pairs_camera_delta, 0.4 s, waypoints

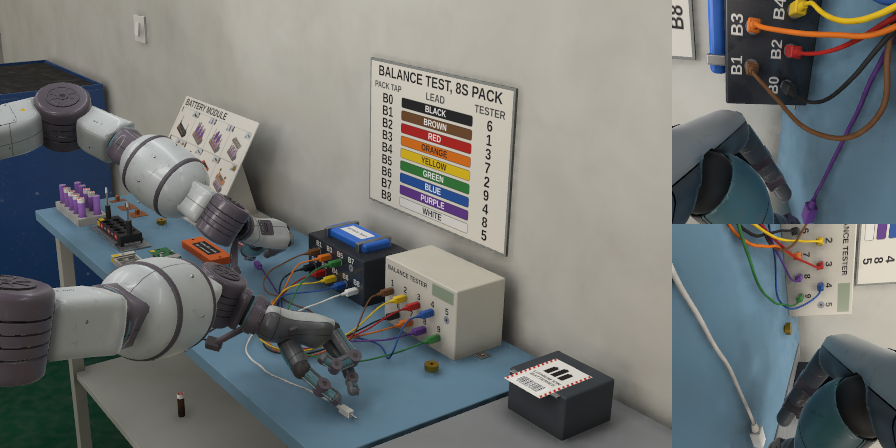R 9 263 1463, 54 77 -36, 78 -28 56, 5, tips 21 40 153, 24 76 155, 8 54 93. L -168 65 2038, -26 35 90, -92 20 -35, 6, tips 21 -39 153, 24 -77 155, 9 -54 93. Base. Camera 763, 0 -95 -32

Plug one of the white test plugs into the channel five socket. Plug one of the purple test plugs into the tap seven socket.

R: position x=+1 y=+25 z=+9 rotation rx=+0.0 ry=-0.1 rz=+0.0 grip=+1 thumb thumb_x=-1 thumb_y=+0 thumb_z=+0 index index_x=+0 index_y=-1 index_z=+0 middle middle_x=+0 middle_y=+0 middle_z=+0 | L: position x=+0 y=+26 z=+9 rotation rx=+0.0 ry=+0.2 rz=+0.0 grip=+1 thumb thumb_x=+0 thumb_y=+0 thumb_z=+0 index index_x=+0 index_y=+0 index_z=+0 middle middle_x=+0 middle_y=+0 middle_z=-1 | base forward=+0 left=+0 turn_left=+0.0
